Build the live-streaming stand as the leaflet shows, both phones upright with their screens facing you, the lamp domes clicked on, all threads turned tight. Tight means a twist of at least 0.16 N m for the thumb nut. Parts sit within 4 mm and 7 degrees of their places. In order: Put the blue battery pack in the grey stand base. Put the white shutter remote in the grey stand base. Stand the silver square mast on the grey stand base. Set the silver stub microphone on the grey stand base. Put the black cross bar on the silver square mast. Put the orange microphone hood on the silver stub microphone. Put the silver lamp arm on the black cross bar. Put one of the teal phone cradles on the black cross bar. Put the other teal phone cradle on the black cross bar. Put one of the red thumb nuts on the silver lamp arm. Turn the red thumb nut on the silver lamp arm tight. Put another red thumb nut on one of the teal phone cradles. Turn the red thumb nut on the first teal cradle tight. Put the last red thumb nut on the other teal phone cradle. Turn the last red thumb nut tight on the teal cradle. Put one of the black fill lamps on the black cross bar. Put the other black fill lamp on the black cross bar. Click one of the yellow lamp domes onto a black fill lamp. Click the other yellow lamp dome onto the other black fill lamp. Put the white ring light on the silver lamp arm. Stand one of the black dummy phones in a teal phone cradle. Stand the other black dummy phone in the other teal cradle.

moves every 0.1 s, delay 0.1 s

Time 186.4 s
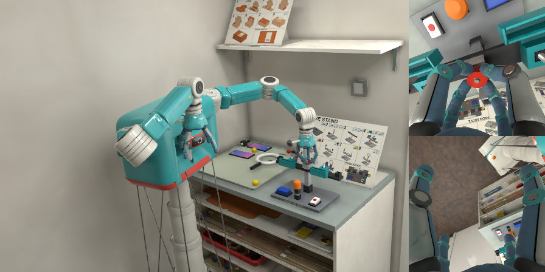C519 R480622571500600500554500584126t500427623i572500623m500572623r428500623e439594519 L596690671500600498408501540021t500515622i515500622m500480623r481500623e568617736

L501498501500504500500t500483489i474501483m500531480r530501481
L500498501500509500500t500482488i473500481m500532478r532500479
L500498501500512500500t500482489r531500480
L501498501500513500500i474500482m499533477
L501498501500510500500i475500483m499532478
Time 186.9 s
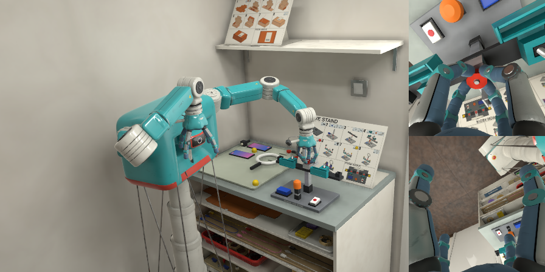C519 R480622571500600500554500584126t500427623i572500623m500572623r428500623e439594519 L596690671500600499414501551019t500513621i513500621m500480623r480500623e568617736

Li476500484m499532478
L502498501500503500500m498532478
Lt500485491i477499485m498533478r533499480
Li477499485m498533478r533499480
Lt500492496i488499494m499519491r518499492
L501497501t500500499i499500500m500501500r501500500
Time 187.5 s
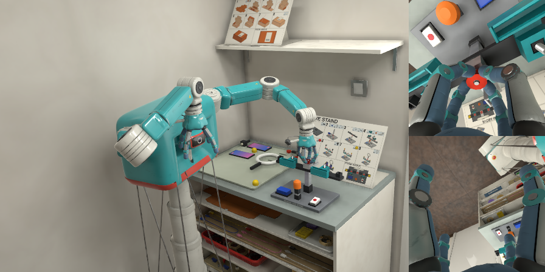C519 R480622571500600500554500584126t500427623i572500623m500572623r428500623e439594519 L596690671500600499417501556019t500512621i512500621m500480623r480500623e568617736

Lt500501500i501500500m500499500r499500500
L501497500t500502500i502500499m500498500r497500500
L501495500t500503500i502500499m500498499r496500500
L500492500t500507500i507500499m500495499r494500499
L499490501t500509500i509500500m500497499r497500499
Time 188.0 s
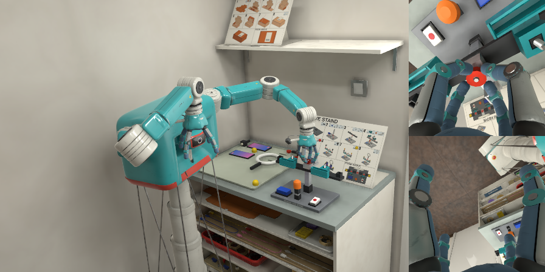C519 R480622571500600500554500584126t500427623i572500623m500572623r428500623e439594519 L597689671500600499418501557027t500517622i517500622m500476623r476500623e568617736

L498488501t500507501i508500501m500499500r499500500
L500487507500493499500i504500501m500501500r501500500
L502487520500479499500i502500501
L501490532499468500500r501500500
L497495539499461500500
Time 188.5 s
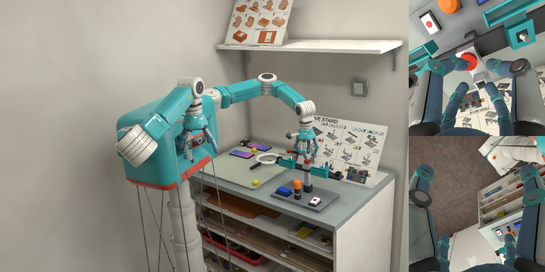C519 R480623571499600500554500584126t500427623i572500623m500572623r428500623e439594519 L597683677501600499408502539037t500525623i525500623m500474623r474500623e566614740

L494500542500458500500
L492504541500457500500
L490506541499457500500
L489507541499458500500
L488508541500458501500
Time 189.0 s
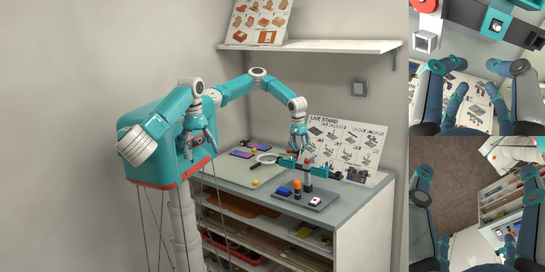C519 R480622571499600500554500584126t500427623i572500623m500572623r428500623e439594519 L593685699502600498407501462037t500525623i525500623m500475623r475500623e556608756

L488510541500457501500
L489511540499457500500
L489512540499457500500
L490512540500457500500
L492513540500456500500
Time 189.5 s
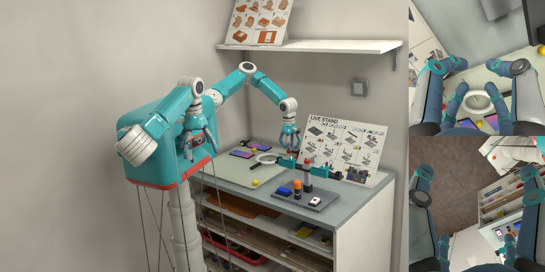C519 R480622571500600500554500584126t500427623i572500623m500572623r428500623e439594519 L587692721501600498463499407037t500525623i525500623m500475623r475500623e544602767

L494514539500456500500
L496515539500456500500
L498515538500456500500
L501516538500455500500
L504517537500455500500
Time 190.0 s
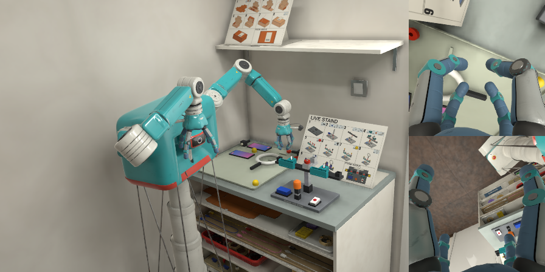C519 R480622571500600500554500584126t500427623i572500623m500572623r428500623e439594519 L584700742501600499545499411037t500525623i525500623m500475623r475500623e537599771

L508517536500455500500
L513518534500455499500
L517518532500456499500
L522519530500457499500e516519492
L527519527500460500500
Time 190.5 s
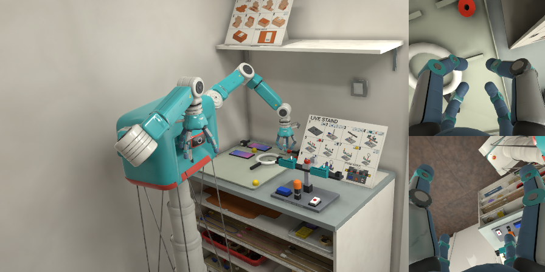C519 R480622571500600500554500584126t500427623i572500623m500572623r428500623e439594519 L591711761501600500597499475037t500525623i525500623m500475623r475500623e540604771

L530518521500465499500
L527519518501471500500
L524517512501479500500
L516514507501487499500
L509510504500494499500
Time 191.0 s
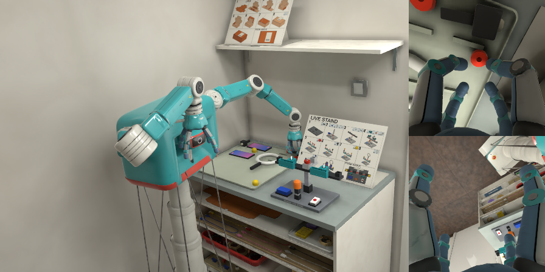C519 R480622571500600500554500584126t500427623i572500623m500572623r428500623e439594519 L605722770500600500596499529037t500525623i525500623m500475623r475500623e550619764

L503504502500498499500
hold
L500498500
hold
L499500500
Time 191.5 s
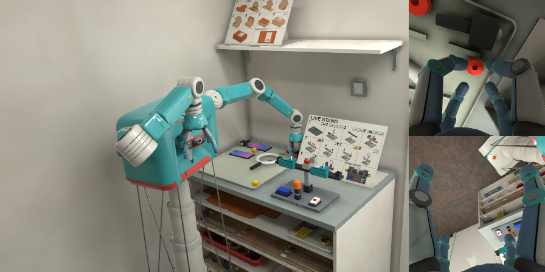C519 R480622571500600500554500584126t500427623i572500623m500572623r428500623e439594519 L607724771501600501594498533037t500525623i525500623m500475623r475500623e551623762

L498502501
L498506501
L499512501
L499514500
L499509500
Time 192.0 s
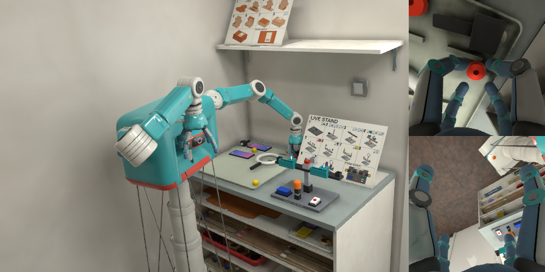C519 R480622571500600500554500584126t500427623i572500623m500572623r428500623e439594519 L606728771501600501594499533037t500525623i525500623m500475623r475500623e552626762

L499504500
hold
L500500500500500501500
hold
hold
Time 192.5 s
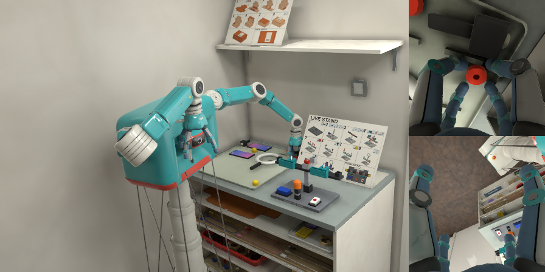C519 R480622571500600500554500584126t500427623i572500623m500572623r428500623e439594519 L606730771501600501594499533037t500525623i525500622m500475623r475500623e552628761

hold
Lt500496500i497500501m500504500r504500500
hold
Lt500495500i496500500m500504500r505500500
Lt500495500i495500500m500504500r505500500
Lt500496500i495500500m500504500r505500500
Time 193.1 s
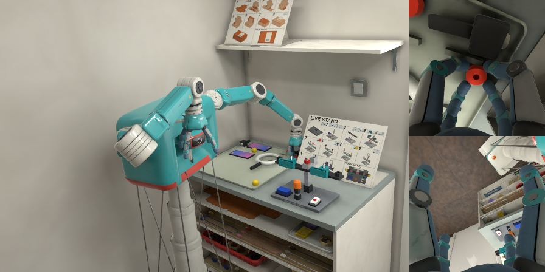C519 R480622571500600500554500584126t500427623i572500623m500572623r428500623e439594519 L606730771501600501594499533028t500520623i522500623m500478623r480500623e552628761

Lt500495500i495500500m500504500r505500500
Lt500501500i495500500m500499500r505500500
Lt500497499i495500498m500505498r505500498
Lt500492496i488500494m500513494r512500494
Lt500486493i481500489m500520490r519500489
L499497500r519500489
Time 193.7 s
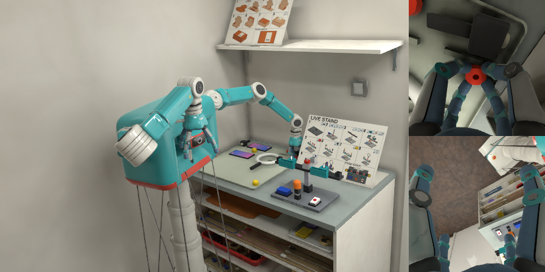C519 R480622571500600500554500584126t500427623i572500623m500572623r428500623e439594519 L606730771501600501594499533022t500517623i518500623m500481623r483500623e552628761

L499494500
L500488501
L500483501
L493480498
L482480493500498500500
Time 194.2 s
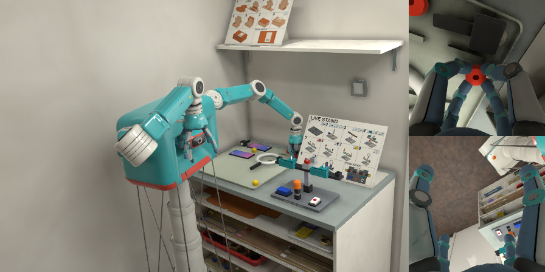C519 R480622571500600500554500584126t500427623i572500623m500572623r428500623e439594519 L606726771501600501594499533021t500516622i518500623m500482622r484500623e552625762

L474480484499495500500
L472478470499491500500
L475476459499489501500
L479473453499488501500
L483471451499487501500
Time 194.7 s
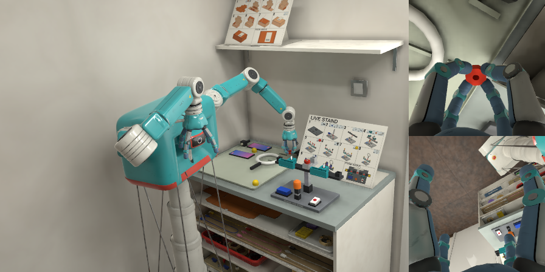C519 R480622571500600500554500584126t500427623i572500623m500572623r428500623e439594519 L595715759500600500590500543021t500516622i518500623m500482622r484500623e545608768

L485469450500487501500
L487469449500486501500
L489469447500486500500
L490468446500485500500
L491469446500485501500
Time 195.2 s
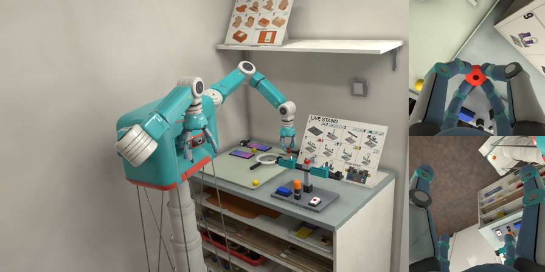C519 R480622571500600500554500584126t500427623i572500623m500572623r428500623e439594519 L587698731500600500577500564021t500516622i518500623m500482622r484500623e542601768

L491471445500485501500
L492472444500485500500
L493475446500485500500e522502477
L493481449500486500500
L494489458500488500500
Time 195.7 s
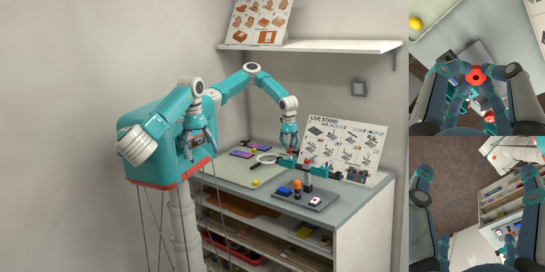C519 R480622571500600500554500584126t500427623i572500623m500572623r428500623e439594519 L583683701499600501557500582021t500516622i518500623m500482622r484500623e551603760

L495499470500492500500
L498503483500495500500
L499502494
L499500499
hold
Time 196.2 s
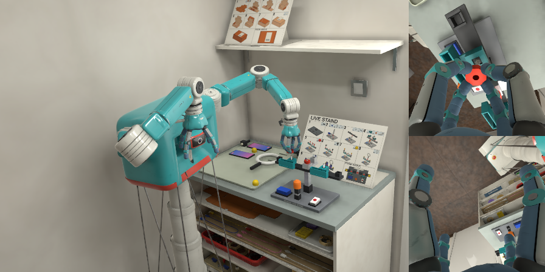C519 R480622571500600500554500584126t500427623i572500623m500572623r428500623e439594519 L582681687499600501545500589021t500516622i518500623m500482622r484500623e558605751

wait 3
L500499501
L500500501
hold
L499499501
hold
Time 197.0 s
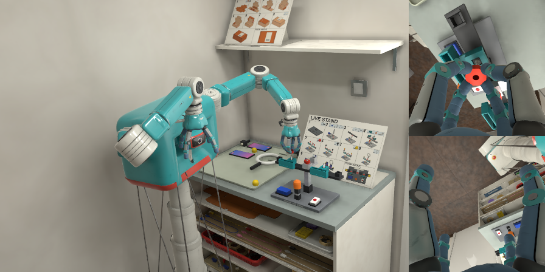C519 R480622571500600500554500584126t500427623i572500623m500572623r428500623e439594519 L582682687499600501545500589021t500516622i518500623m500482622r484500623e559605751

hold
L501501501
L502503501
L501505501
L499505500
hold
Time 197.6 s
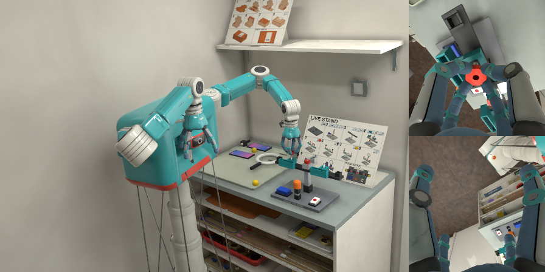C519 R480622571500600500554500584126t500427623i572500623m500572623r428500623e439594519 L582684687499600501545500589021t500516622i518500623m500482622r484500623e559606751

L499500500
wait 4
L499500501
L499501501
L499501501
hold
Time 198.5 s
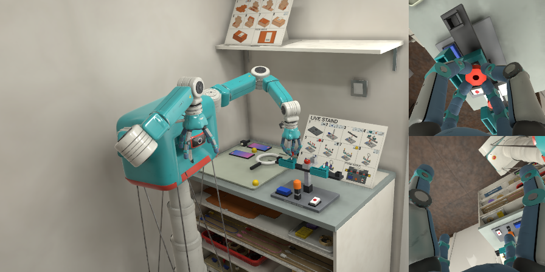C519 R480622571500600500554500584126t500427623i572500623m500572623r428500623e439594519 L582685687499600501545500589021t500516622i518500623m500482622r484500623e559607751

L499500500
L500500499
hold
L500499501
L500501501
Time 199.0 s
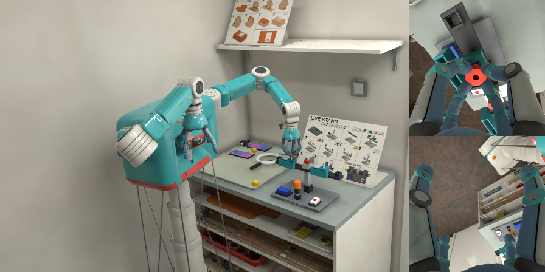C519 R480622571500600500554500584126t500427623i572500623m500572623r428500623e439594519 L582686687499600501545500589021t500516622i518500623m500482622r484500623e559607751

L499503501
L499505501
L499506500
hold
hold
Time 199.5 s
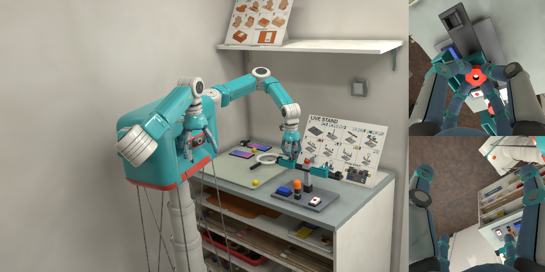C519 R480622571500600500554500584126t500427623i572500623m500572623r428500623e439594519 L582688687499600501545500589021t500516622i518500623m500482622r484500623e560608750

hold
L500500500500515500500
L500500500500531500500
L499499500500544500500
L499499499500553500500e500497500
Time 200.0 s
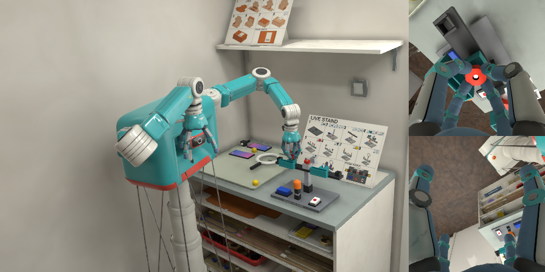C519 R480622571500600500554500584126t500427623i572500623m500572623r428500623e439594519 L582689687499600501564500577021t500516622i518500623m500482622r484500622e560608750

L499499500500557500500
L499499500500558499500
L498499500500559500500
L498499500500559500500
L499500501500558500500e499498501
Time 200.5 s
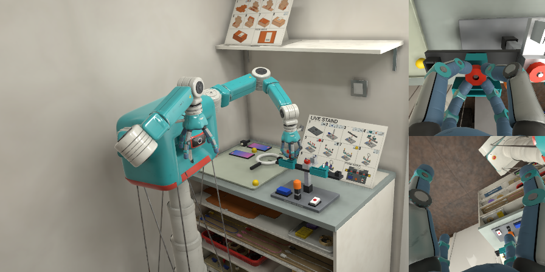C519 R480622571500600500554500584126t500427623i572500623m500572623r428500623e439594519 L582689687502600501599499483021t500516622i518500623m500482622r484500622e559608751

L499499501500558500500
L499499501500558500500
L499499501500559500500
L499499501500559500500
L499499501500558500500e500498499
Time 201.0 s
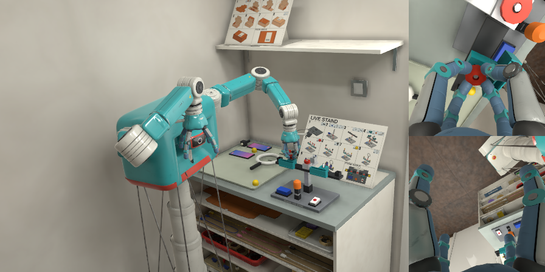C519 R480622571500600500554500584126t500427623i572500623m500572623r428500623e439594519 L582689687502600498530498405021t500516622i518500623m500482622r484500623e559608752

L499499501500558500500
L499499501500559500500
L499499501500558500500
L500499501500558500500
L500499501500559500500
